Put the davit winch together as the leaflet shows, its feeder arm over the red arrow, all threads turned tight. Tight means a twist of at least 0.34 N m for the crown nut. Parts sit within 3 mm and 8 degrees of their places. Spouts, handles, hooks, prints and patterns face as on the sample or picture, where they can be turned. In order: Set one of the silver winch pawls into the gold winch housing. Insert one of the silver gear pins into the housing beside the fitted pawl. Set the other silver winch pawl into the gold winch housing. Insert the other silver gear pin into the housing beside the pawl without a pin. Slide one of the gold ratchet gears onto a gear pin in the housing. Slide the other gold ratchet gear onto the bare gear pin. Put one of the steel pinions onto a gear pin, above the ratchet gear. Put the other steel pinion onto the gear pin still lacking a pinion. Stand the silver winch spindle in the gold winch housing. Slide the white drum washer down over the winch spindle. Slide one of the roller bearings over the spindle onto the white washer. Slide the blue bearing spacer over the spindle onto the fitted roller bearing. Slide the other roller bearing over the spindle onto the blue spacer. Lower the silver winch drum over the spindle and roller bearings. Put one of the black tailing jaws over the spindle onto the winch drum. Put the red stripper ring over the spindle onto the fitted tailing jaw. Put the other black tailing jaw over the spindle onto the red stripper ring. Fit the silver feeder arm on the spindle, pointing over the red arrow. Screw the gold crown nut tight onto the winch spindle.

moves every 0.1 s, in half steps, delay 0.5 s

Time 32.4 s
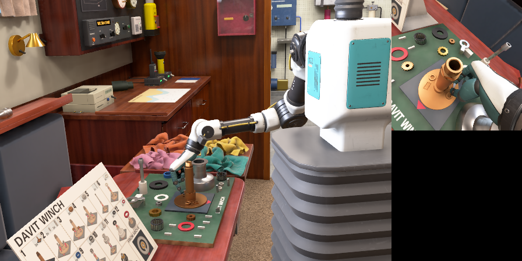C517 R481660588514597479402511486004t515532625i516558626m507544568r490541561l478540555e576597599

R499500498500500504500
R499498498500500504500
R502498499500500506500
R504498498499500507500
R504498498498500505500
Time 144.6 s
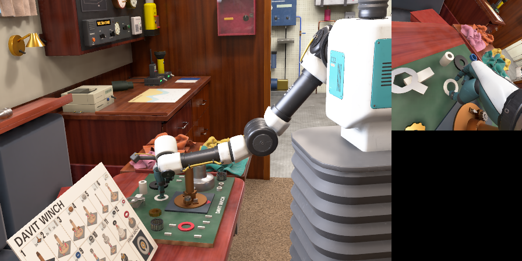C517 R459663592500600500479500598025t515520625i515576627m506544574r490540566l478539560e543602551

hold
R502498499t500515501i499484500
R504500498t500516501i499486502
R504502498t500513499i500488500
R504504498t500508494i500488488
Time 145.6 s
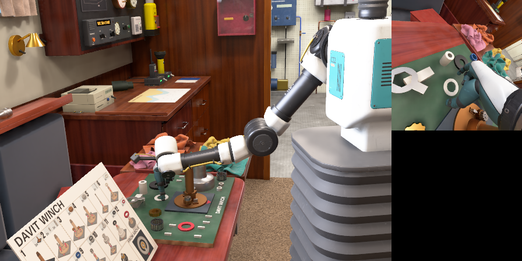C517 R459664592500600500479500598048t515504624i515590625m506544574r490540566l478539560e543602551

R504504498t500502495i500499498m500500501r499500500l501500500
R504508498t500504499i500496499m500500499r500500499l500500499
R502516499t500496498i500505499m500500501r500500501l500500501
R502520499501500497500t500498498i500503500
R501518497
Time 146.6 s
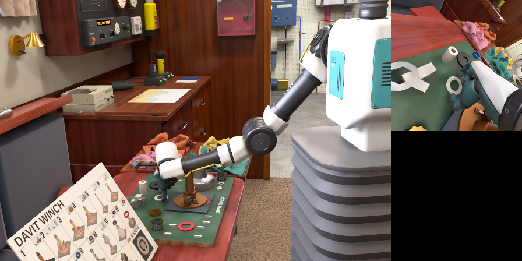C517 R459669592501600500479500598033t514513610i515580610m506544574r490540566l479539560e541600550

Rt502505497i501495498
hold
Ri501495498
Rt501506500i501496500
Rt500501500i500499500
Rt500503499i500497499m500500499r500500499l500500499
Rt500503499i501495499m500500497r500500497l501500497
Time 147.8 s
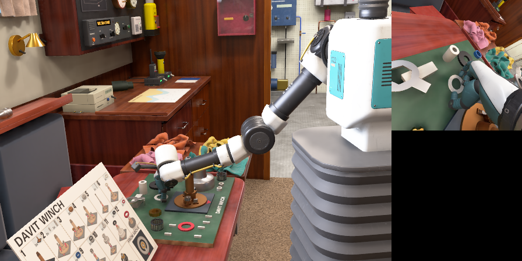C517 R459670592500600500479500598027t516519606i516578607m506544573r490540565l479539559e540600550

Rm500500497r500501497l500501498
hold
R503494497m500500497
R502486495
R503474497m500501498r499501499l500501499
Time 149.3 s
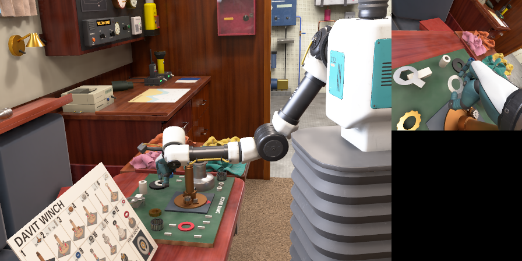C517 R462651590492600497465500594028t516518607i516577608m506545564r490542558l478541552e555609555

R567432468491474515500
R571446468492478512500
R567466474492484508500
R550484484495490504500
R528500495
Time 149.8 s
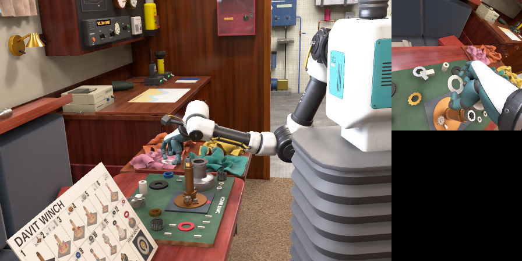C517 R473629583479597485441499581028t516518607i516577608m506545564r490542558l478541552e571612565

R511518500
R502534499
R499538498
R501530497
R501516497
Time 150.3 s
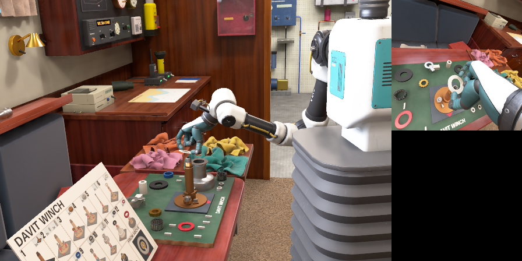C517 R486623579475595480433499574028t516518607i516577608m506545564r490542558l478541552e588611577

hold
hold
R499498498
hold
hold
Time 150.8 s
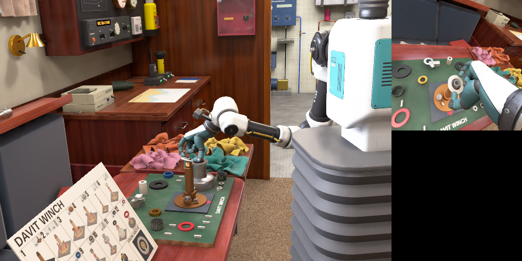C517 R486631579475595479433499575028t516518607i516577608m506545564r490542558l478541552e591612575

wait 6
R497498497
hold
hold
hold
R502500499
R503504501501500502500
R500512500
R500516500
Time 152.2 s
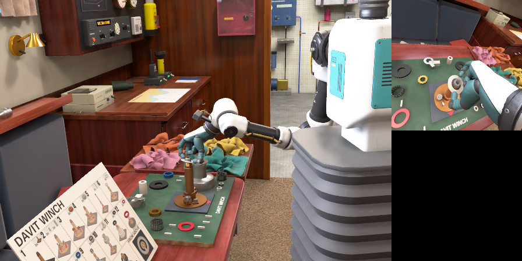C517 R486631579475595479433499575028t516518607i516577608m506545564r490542558l478541552e591612574

R499514498
R501510497
R501508497
R501508497
R499508498
R499506498
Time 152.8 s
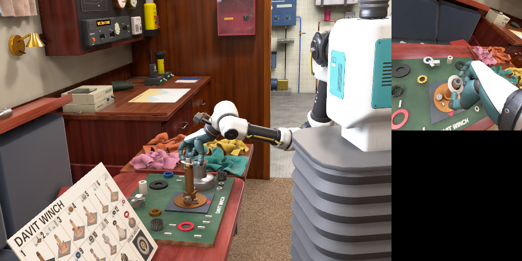C517 R486634579475595480433498574028t516518607i516577608m506545564r490542558l478541552e592612574

hold
R498500496
hold
hold
hold
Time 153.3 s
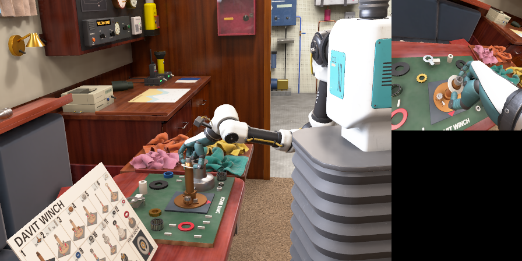C517 R486637579475595480433498574028t516518607i516577608m506545564r490542558l478541552e593613573

R501502497
R501506497
R501510497497500503500
R502510499492498508500
R502512499488498514500
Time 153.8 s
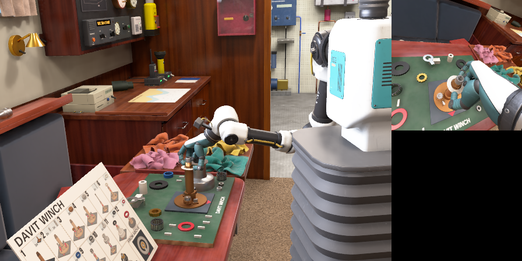C517 R486637579475595480433498575028t516518607i516577608m506545564r490542558l478541552e593613572

R502516499485500517500
R502516499484500518500
R502514499486500514500
R502516499491500510500
R499522498
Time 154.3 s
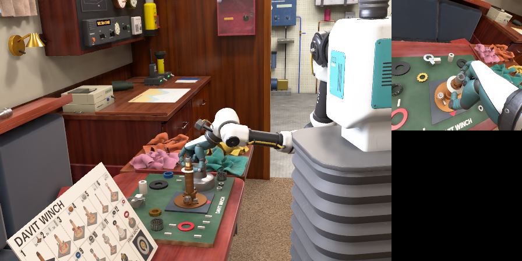C517 R486640579472593476433498574028t516518607i516577608m506545564r490542558l478541552e597612575

R499526498
R499528498
R499528498
R499530498
R499530498
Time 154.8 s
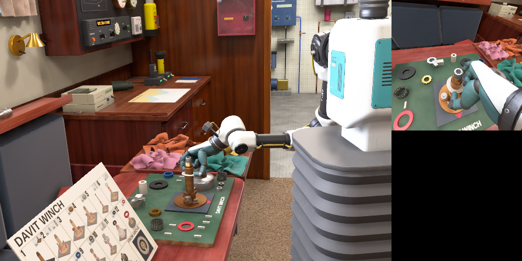C517 R486644579461586467433498574028t516518607i516577608m506545564r490542558l478541552e602610578

R501530497
R501528497
R501524497
R499518498
R499512498
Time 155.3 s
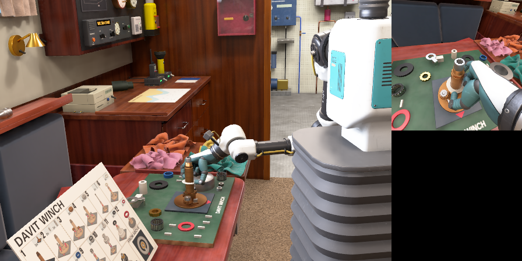C517 R486652579461586467433498574028t516518607i516577608m506545564r490542558l478541552e602611574

hold
R499500498
Rt501505499i500496499r500501499
hold
hold
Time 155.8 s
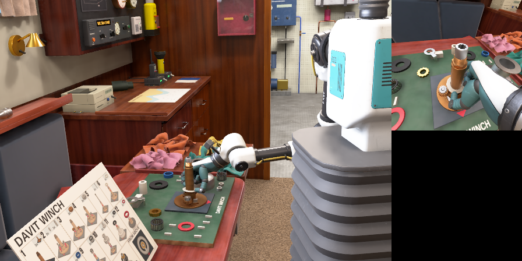C517 R486658579461586467433498574028t516518607i516577608m506545564r490542558l478541552e602613571

R499498498500498500500t500502500i500498500
R499498498500496500500t499500500i501500500r500499500
Rt499498500i500502501
Rt499496502i499504504
R501498497500502500500
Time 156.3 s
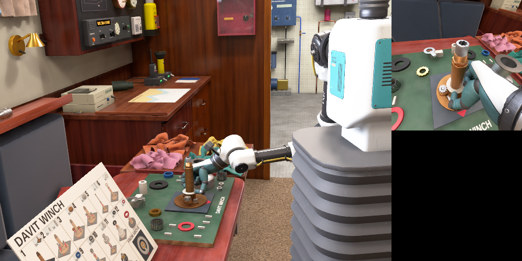C517 R486659579461586467433498574028t517518607i516577608m506545564r490542557l478541552e602613571

R502496499500504500500t499497502i499501501m500499503r500500502l500499502
Rm500499506r500499504l501498503
R502494499t500499501m500499507l500499505
Rm500500506
R502496499m500500504r500500502l500500503
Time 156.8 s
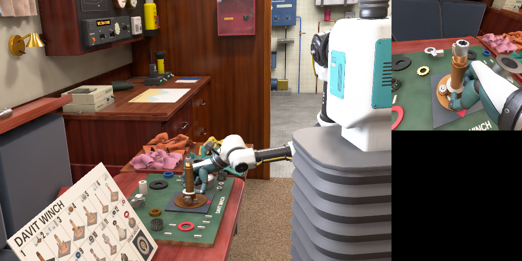C517 R486659579461586466432498573032t516516608i516580610m506545564r490541557l478541552e602612572

R502496499m500500503r500500502l501499502
R503492501r500500502l500500502
R507486506r500500502l500500502
R514478512r500500502
R523466519r500500502
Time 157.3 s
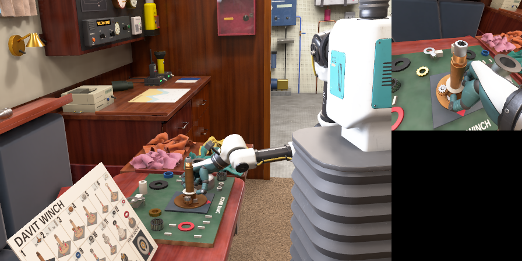C517 R486659579461586467433498574033t515513610i515580610m506543572r490540561l478540557e602612572

R532454524l501500500
R535452527r500500501
R530454524
R521454515500498500500
R510450502
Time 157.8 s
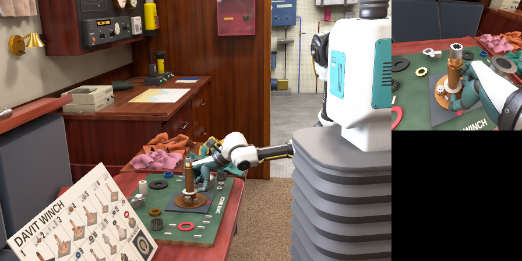C517 R489655582461586467433498574033t515513610i515580610m506543574r490540565l478539560e605610577

R493436488500494500500
R475422476501490497500
R453422461501486497500
R436430446501484497500
R425448434503482497500
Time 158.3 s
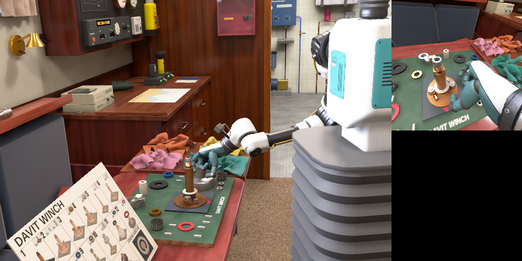C517 R496645587461586466433498574033t515513610i515580610m506543574r490540566l479539560e611597594

R420466427503480497500
R422488422503478497500
R427508418503476497500
R436530419504476498500
R445546421504476498500
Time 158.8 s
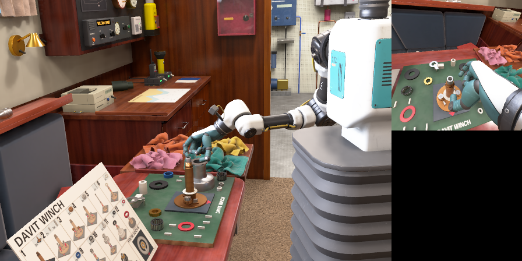C517 R486628579465586463426499567033t515513610i515580610m506543574r490540566l479539560e598602591

R457560427504476498500
R464570430504476498500
R475580435504478498500
R483584440502482499500
R490578450502486499500
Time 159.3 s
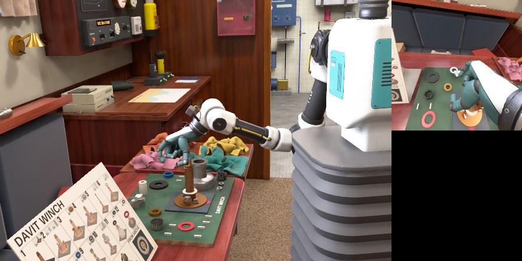C517 R468629559475588459414499551033t515513610i515580610m506543574r490540566l479539560e577615561

R495564461502490499500
R498546475
R498528486500498500500
R500512496
hold
